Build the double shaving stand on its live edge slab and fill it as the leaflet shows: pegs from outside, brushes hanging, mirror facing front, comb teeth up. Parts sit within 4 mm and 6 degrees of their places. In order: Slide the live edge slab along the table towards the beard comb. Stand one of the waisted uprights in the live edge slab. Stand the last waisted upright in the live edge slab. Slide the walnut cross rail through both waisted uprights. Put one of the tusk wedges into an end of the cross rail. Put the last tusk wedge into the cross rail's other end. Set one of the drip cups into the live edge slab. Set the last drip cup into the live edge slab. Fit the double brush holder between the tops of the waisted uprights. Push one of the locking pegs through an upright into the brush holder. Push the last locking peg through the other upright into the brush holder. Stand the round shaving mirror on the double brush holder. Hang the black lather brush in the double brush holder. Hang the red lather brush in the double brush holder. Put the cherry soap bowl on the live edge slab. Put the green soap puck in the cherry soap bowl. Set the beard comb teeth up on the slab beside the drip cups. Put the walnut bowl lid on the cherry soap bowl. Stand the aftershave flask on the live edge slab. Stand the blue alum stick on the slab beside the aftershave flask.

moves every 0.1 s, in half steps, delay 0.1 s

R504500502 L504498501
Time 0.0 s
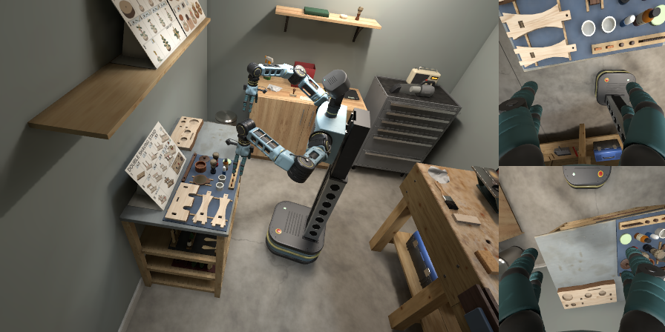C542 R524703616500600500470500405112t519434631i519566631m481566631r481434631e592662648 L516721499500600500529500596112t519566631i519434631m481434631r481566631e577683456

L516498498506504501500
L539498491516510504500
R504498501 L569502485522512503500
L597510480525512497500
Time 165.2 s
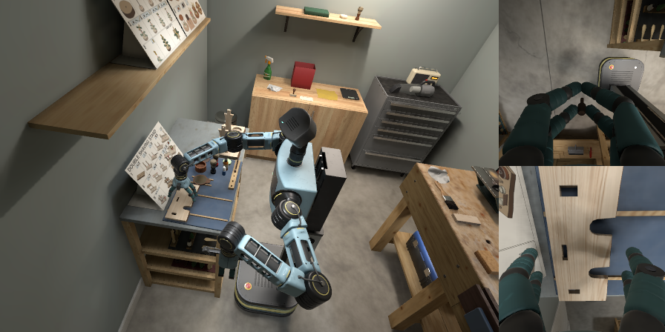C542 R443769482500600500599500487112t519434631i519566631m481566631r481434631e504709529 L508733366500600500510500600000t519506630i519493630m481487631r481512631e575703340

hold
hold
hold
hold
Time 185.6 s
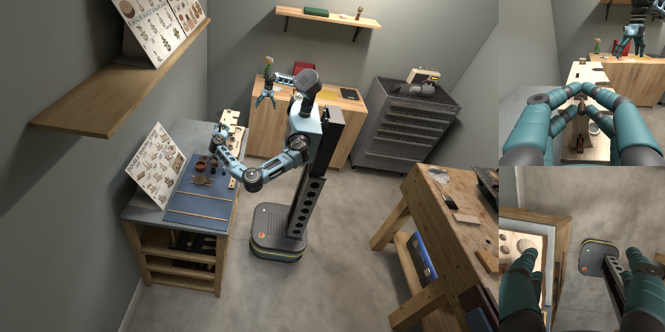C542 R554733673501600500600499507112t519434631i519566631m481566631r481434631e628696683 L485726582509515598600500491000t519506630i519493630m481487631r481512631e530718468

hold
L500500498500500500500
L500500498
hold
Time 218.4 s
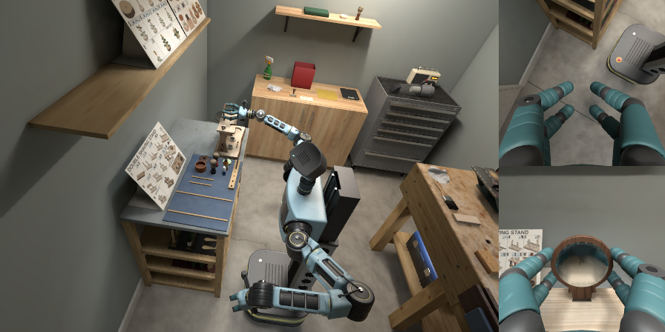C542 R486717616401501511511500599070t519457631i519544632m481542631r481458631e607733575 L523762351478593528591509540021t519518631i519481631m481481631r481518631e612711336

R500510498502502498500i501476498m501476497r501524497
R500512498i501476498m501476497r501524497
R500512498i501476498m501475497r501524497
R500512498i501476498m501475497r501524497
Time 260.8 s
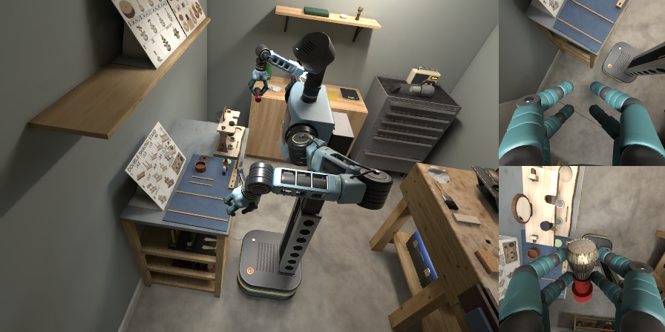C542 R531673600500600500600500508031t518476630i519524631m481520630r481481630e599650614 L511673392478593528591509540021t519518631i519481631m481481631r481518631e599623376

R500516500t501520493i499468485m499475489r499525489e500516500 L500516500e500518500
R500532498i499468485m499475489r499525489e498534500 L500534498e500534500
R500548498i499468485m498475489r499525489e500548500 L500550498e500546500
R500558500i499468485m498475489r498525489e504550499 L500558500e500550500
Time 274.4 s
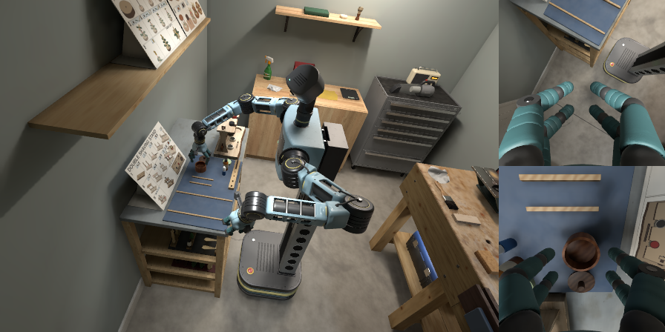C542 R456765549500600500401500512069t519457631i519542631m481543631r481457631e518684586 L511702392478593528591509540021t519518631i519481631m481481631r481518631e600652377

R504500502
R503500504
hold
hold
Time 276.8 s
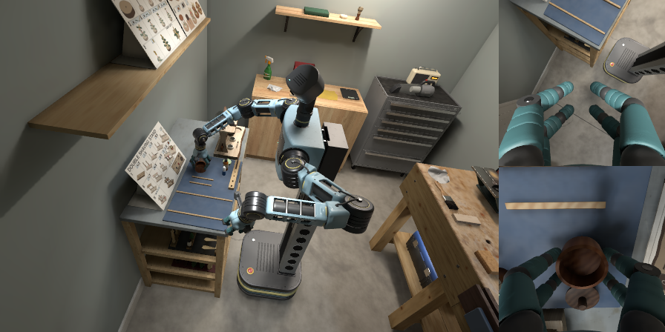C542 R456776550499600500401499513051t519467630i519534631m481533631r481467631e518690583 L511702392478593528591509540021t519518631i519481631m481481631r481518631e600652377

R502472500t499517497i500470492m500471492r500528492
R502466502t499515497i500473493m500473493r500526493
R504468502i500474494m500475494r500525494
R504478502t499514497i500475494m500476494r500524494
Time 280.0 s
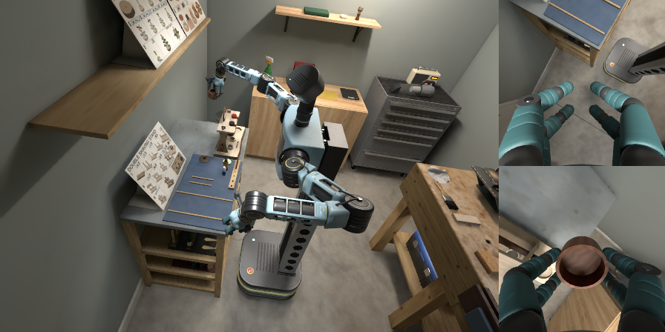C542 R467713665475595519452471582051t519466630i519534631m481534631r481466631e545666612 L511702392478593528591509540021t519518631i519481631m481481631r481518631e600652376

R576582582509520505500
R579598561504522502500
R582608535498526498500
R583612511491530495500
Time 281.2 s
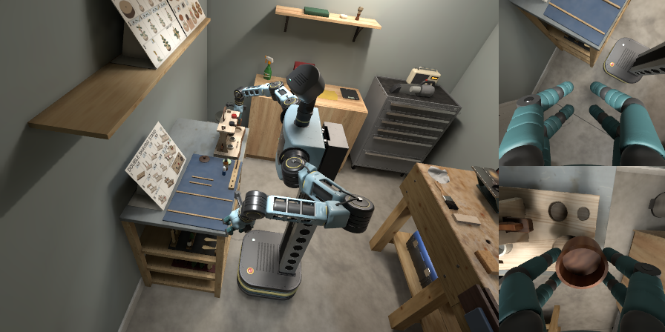C542 R507764663499600504507496600051t519466630i519534631m481534631r481466631e562676617 L511702392478593528591509540021t519518631i519481631m481481631r481518631e599652376

R497534475494506497500
hold
hold
hold
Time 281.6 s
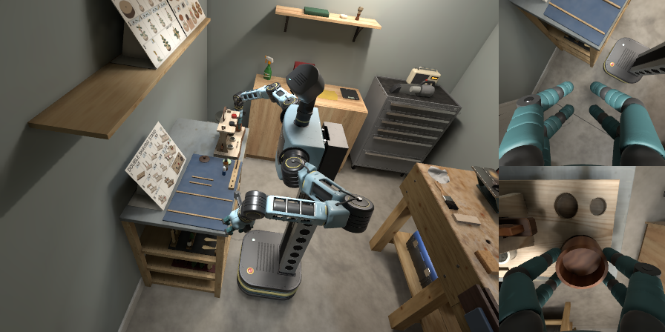C542 R507770659501600500511500599051t519466630i519534631m481534631r481466631e559679616 L511702392478593528591509540021t519518631i519481631m481481631r481518631e599651376

hold
hold
R500498498
R501496496
hold
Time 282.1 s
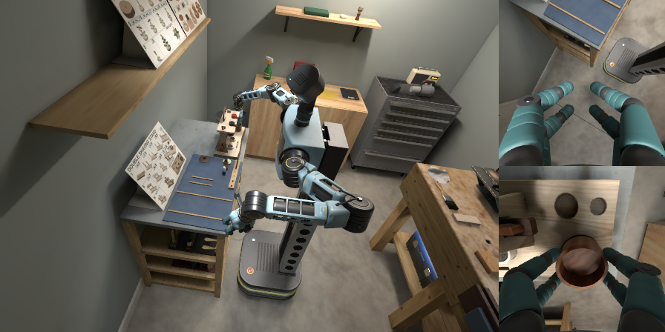C542 R507770659501600500511500599051t519466630i519534631m481534631r481466631e559679616 L511702392478593528591509540021t519518631i519481631m481481631r481518631e599651376

hold
hold
Rt499514498i501476494m501476494r501523495
R502504498502500500500
R502508498
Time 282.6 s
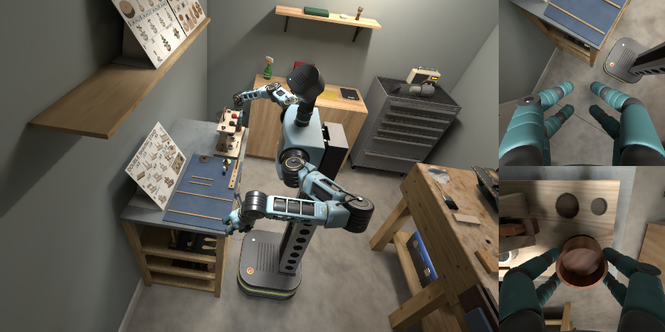C542 R507770658501600500511500599052t519466630i519534631m481534631r481466631e559678616 L511702392478593528591509540021t519518631i519481631m481481631r481518631e599651376

R502512496
R502512498i501476494m501477494r501523495
R502512498
R502512500i501476494m501477494r501523495
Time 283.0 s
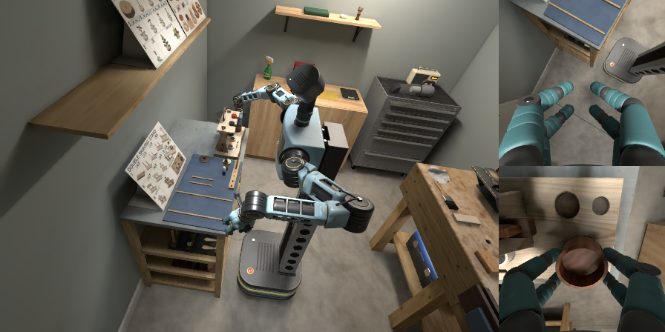C542 R507772658501600501511499599052t519466630i519534631m481534631r481466631e559679616 L511702392478593528591509540021t519518631i519481631m481481631r481518631e599651376

R502512498502500500500i501476494m501476494r501523495
R502512498i501476494m501476494r501523495
R500510498i501476494m501477494r501523494
R500510498i501476494m501477494r501523494
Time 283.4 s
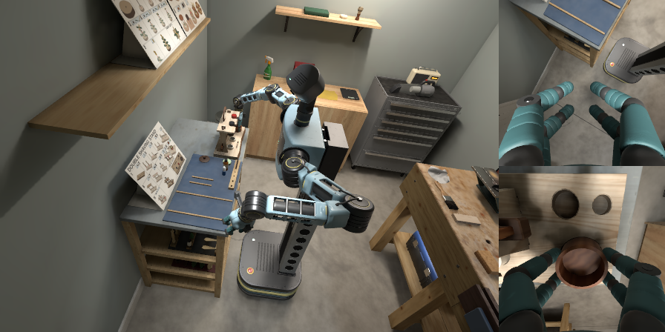C542 R507774658501600501511498599052t519466630i519534631m481534631r481466631e558680616 L511702392478593528591509540021t519518631i519481631m481481631r481518631e599651376

R502508500i501476494m501476494r501523494
Ri501476494m501477494r501523495
Ri501476494m501477494r501523495
R502504498500500500500i501476494m501477494r501523495
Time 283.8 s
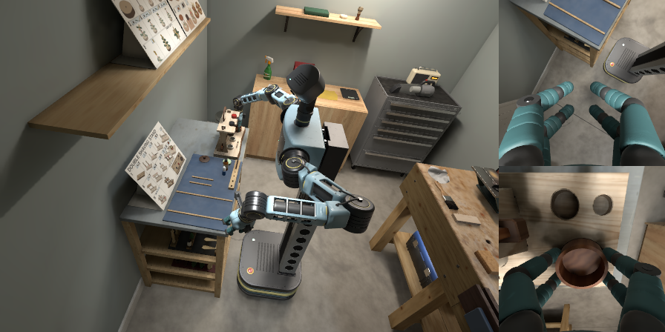C542 R507775658501600501511498599052t519466630i519534631m481534631r481466631e557681615 L511702392478593528591509540021t519518631i519481631m481481631r481518631e599651376

Ri501476494m501477494r501523495
R502500500i501476494m501477494r501523495
Ri501476494m501477494r501523495
Ri501476494m501477494r501523495
Ri501476494m501476494r501523495
Ri501476494m501476494r501523495
R502498500i501476494m501477494r501523494
Ri501476494m501477494r501523494
Ri501476494m501477494r501523495
Ri501476494m501476494r501523495
Rt500508499i501485497m501485497r501514497
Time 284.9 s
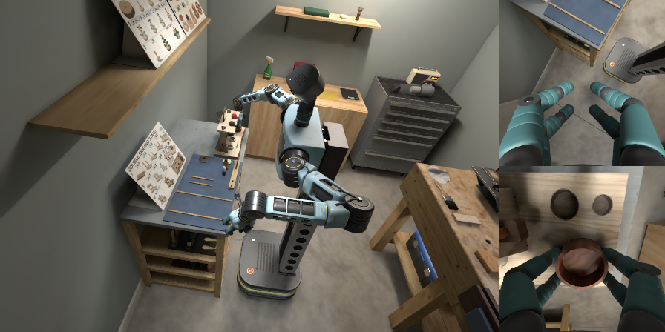C542 R507775658501600501511499599052t519466631i519534631m481534631r481466631e557681615 L511702392478593528591509540021t519518631i519481631m481481631r481518631e599651376

Rt500501500i500498500m500498500r500502500
Rt500498500i500502500m500502500r500498500
R500500498t500497500i500504500m500504500r500497500
Rt500494500i500506500m500507500r500494500
Rt500493500i500506500m500507500r500494500
Rt500496500i500504500m500504500
Rr500498500
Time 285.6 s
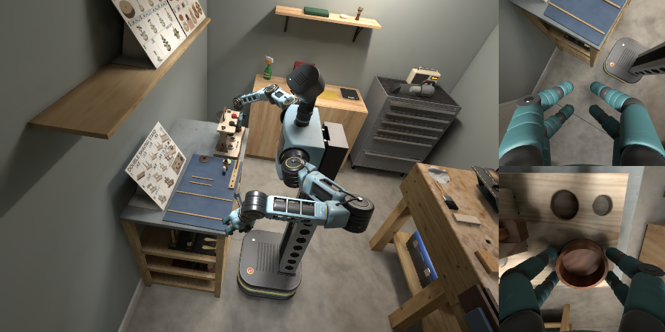C542 R507775658501600501511498599064t519459631i519540631m481540631r481460631e557681615 L511702392478593528591509540021t519518631i519481631m481481631r481518631e599651376

R502490498
R502472498
R502448502
R497428508
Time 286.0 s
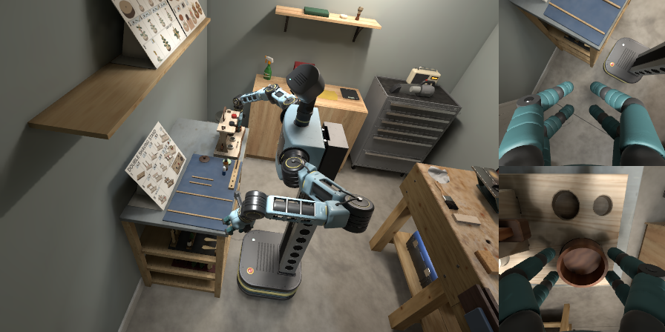C542 R507774658501600502511498599067t519458631i519541631m481542631r481458631e558680616 L511702392478593528591509540021t519518631i519481631m481481631r481518631e599651376

R491412521
R483400540
R492402549
R529424542
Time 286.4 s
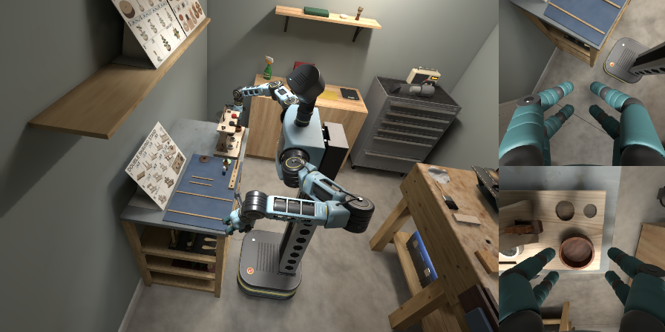C542 R506759662501600502511498599067t519458631i519542631m481542631r481458631e561675617 L511702392478593528591509540021t519518631i519481631m481481631r481518631e599651376

R568462521
R596508490
R603544465
R597562450
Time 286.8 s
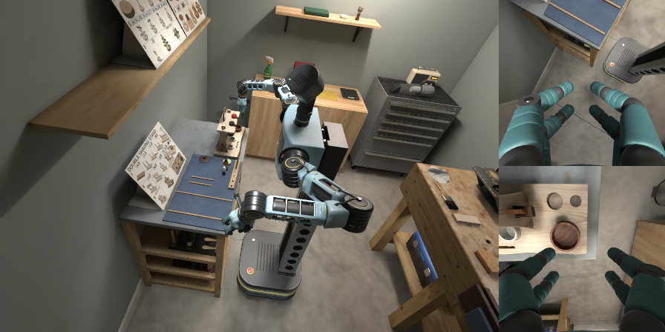C542 R514751666501600502511498599067t519458631i519542631m481542631r481458631e570671619 L511702392478593528591509540021t519518631i519481631m481481631r481518631e600651376

R583564448
R564554456
R545540467
hold
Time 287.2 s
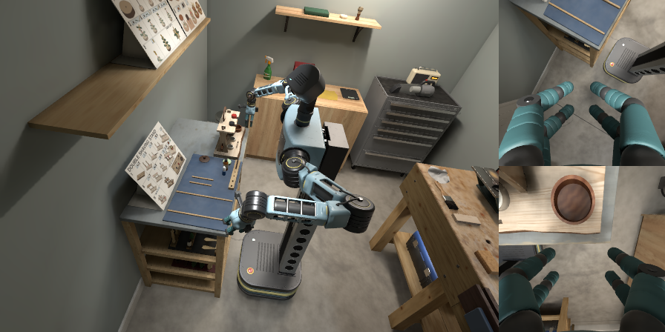C542 R529762658501600502511498599067t519458631i519542631m481542631r481458631e582667619 L511702392478593528591509540021t519518631i519481631m481481631r481518631e599651376

R511508491
hold
hold
hold
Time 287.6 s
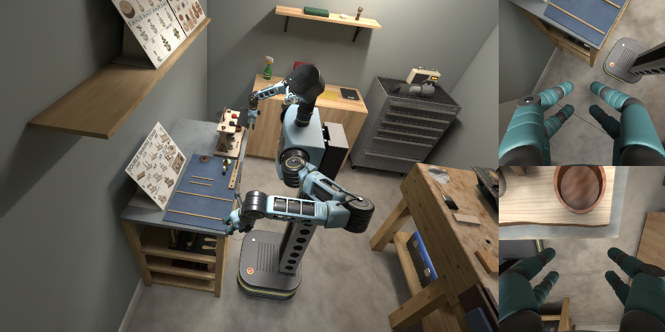C542 R532765656501600501511498599067t519458631i519542631m481542631r481458631e583666619 L511702392478593528591509540021t519518631i519481631m481481631r481518631e599651376

R500496500 L500498498
R500484500e502490500 L502486498e500486500
R500468500e502472500 L502468500e500468500
R500450498e502454500 L502450500e500452500
R502442498e502446500 L500442498e500446500
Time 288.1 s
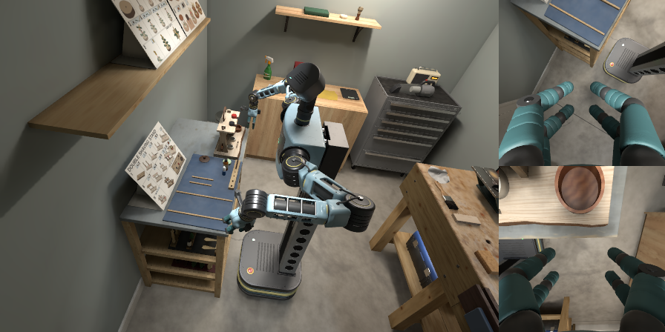C542 R532762656501600501511498599067t519458631i519542631m481542631r481458631e584665619 L511699392478593528591509540021t519518631i519481631m481481631r481518631e600649376

R502442498e502446500 L500442498e500448500
R502450498e500450500 L500452498e500450500
R500466498e496462501 L500470498e500460500
hold
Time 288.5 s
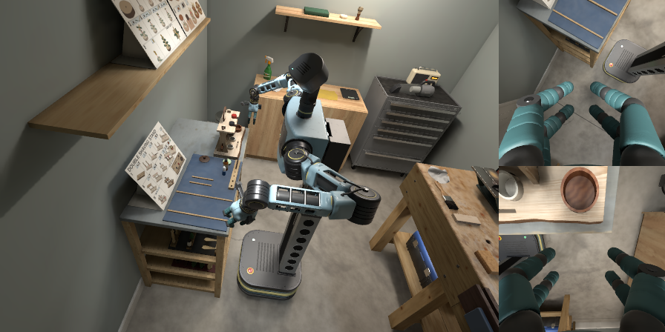C542 R532752656501600501511498599067t519458631i519542631m481542631r481458631e584655618 L511689392478593528591509540021t519518631i519481631m481481631r481518631e599640376

hold
hold
L502498500
hold
hold
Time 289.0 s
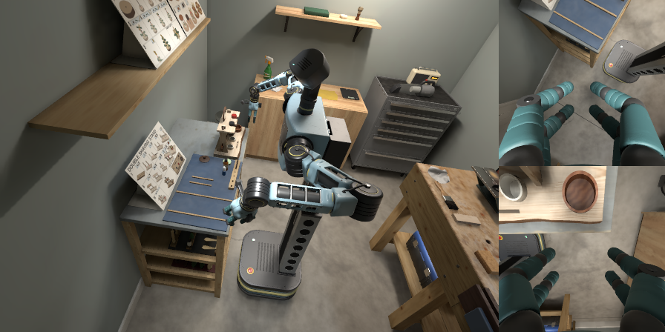C542 R532750656501600501511499599067t519458631i519542631m481542631r481458631e584652619 L511688392478593528591509540021t519518631i519481631m481481631r481518631e599637376

R499492474500512500500t500506500i500495500m500495500r500505500
R497486443500528500500
R496486407500544500500t500506500i500495500m500495500r500505500
R495492382500554502500t500501500i500499500m500499500r500501500
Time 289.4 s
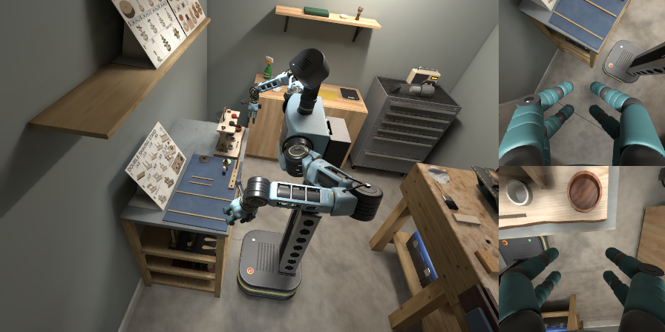C542 R532749647501600502525498597058t519464631i519538631m481538631r481463631e587650618 L511687392478593528591509540021t519518631i519481631m481481631r481518631e600637376

R495500366500562502500t500506500i500491499m500491499r500509499
R496510358498566502500t500502500i500497500m500497500r500503500e512494498
R496516356498568500500t500506500i500491499m500491499r500509499e502504500 L500500498
R494522356496566501500t500499500i500501500m500501500r500499500
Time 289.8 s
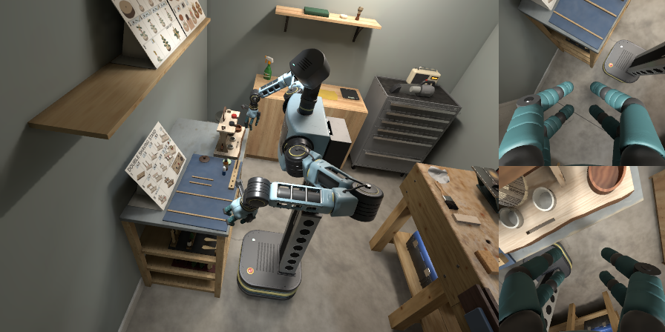C542 R531749626501600502556498583050t519467631i519533631m481533631r481467631e590648617 L511687392478593528591509540021t519518631i519481631m481481631r481518631e599637376

R494526358498566502500
R492528360498568502500
R490530360498568500500
R488532361498568500500
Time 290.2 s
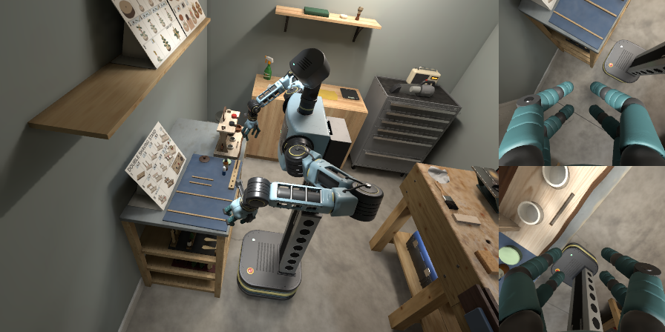C542 R529754601500600501585499553051t519466631i519533631m481533631r481467631e586651618 L511688392478593528591509540021t519518631i519481631m481481631r481518631e599637376

R483534363498568502500
R475536364498568502500
R464536370498566502500
R449536382498562502500
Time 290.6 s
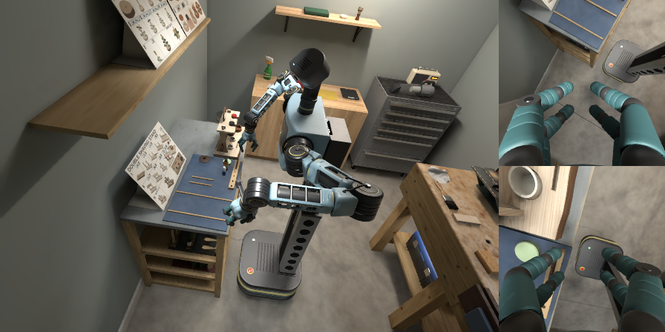C542 R524761574501600501600499509051t519466631i519534631m481534631r481466631e568663618 L511687392478593528591509540021t519518631i519481631m481481631r481518631e600637376

R427532424498546502500e401554467
R409526470500528502500e419536469
R400520507500512500500
R402518522
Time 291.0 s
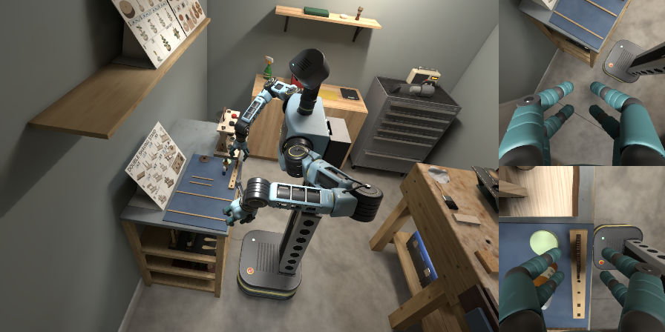C542 R509767565501600500599500488051t519466631i519534631m481534631r481466631e552671613 L511688392478593528591509540021t519518631i519481631m481481631r481518631e600637376

R416514524
R433510520
R460504513
hold
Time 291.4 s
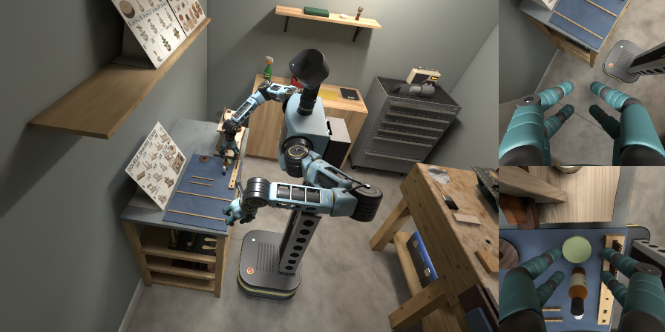C542 R496769569501600500599499487051t519466631i519534631m481534631r481466631e546673609 L511688392478593528591509540021t519518631i519481631m481481631r481518631e600637376

hold
hold
hold
hold
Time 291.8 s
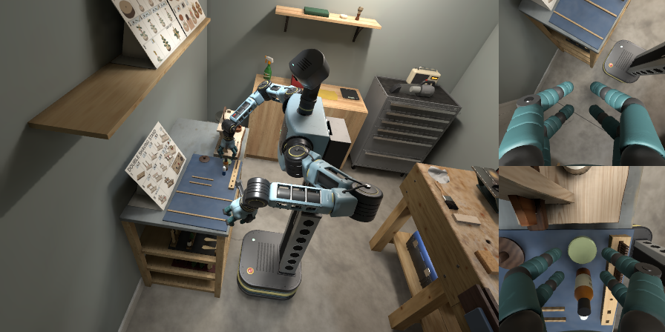C542 R495769569500600500599500487051t519466631i519534631m481534631r481466631e545673609 L511688392478593528591509540021t519518631i519481631m481481631r481518631e600637377

R500500500
R502510500
R502526502500500502500
R504538502
R504542501
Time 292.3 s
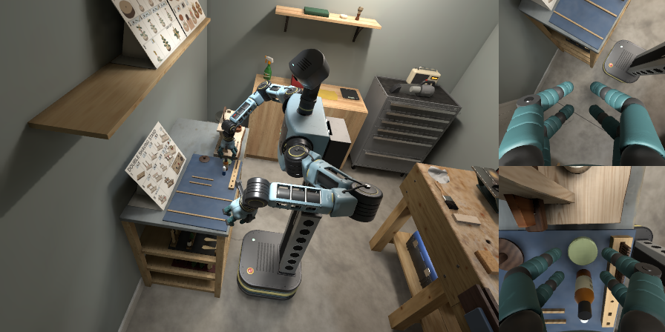C542 R495772569500600500599500487051t519466631i519534631m481534631r481466631e545675608 L511688392478593528591509540021t519518631i519481631m481481631r481518631e599637376

R502540500
R502536500
R502528500
hold
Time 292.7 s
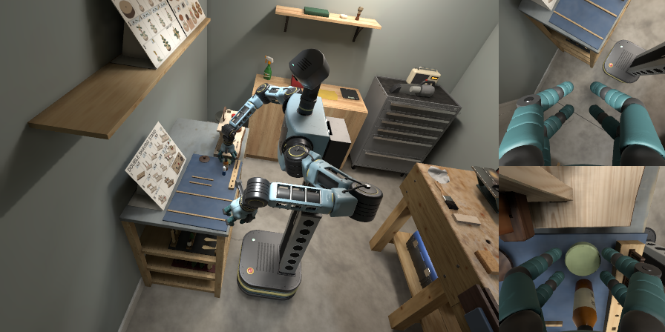C542 R495779569500600500599500487051t519466631i519534631m481534631r481466631e543678606 L511688392478593528591509540021t519518631i519481631m481481631r481518631e599637376

hold
hold
Rt500511500i500490500m500489500r500510500
R502500500t500507499i500489499m500489499r500510499
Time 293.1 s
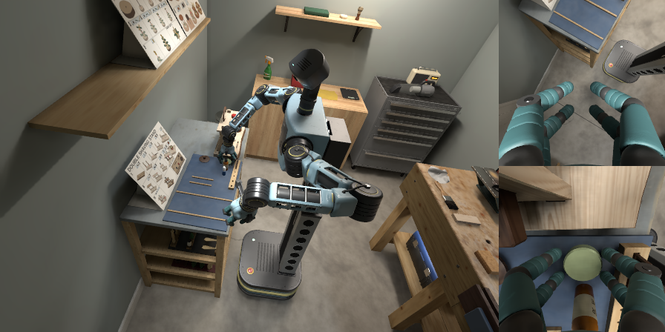C542 R495780569500600500599500487051t519467631i519533631m481534631r481467631e543679606 L511688392478593528591509540021t519518631i519481631m481481631r481518631e600637376

Rt500503500i500497500m500497500r500503500
Rt500503500i500496500m500496500r500504500
Rt500514497i500480495m500480495r500520495
Rt500524492i500465486m500465486r500535486
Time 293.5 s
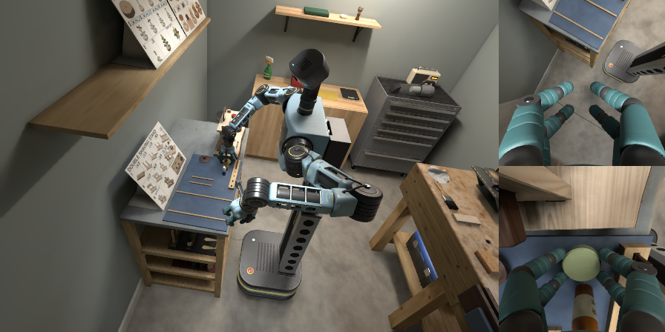C542 R495781569500600500599500487040t519472631i519528631m481528631r481471631e543679606 L511688392478593528591509540021t519518631i519481631m481481631r481518631e599637376

Rt499527489i500461481m500460480r500540481
Rt499524490i500464482m500463481r500537482
R502492500t499522492i500466485m500465484r500534485
R502480500t499520493i500468486m500467485r500532486
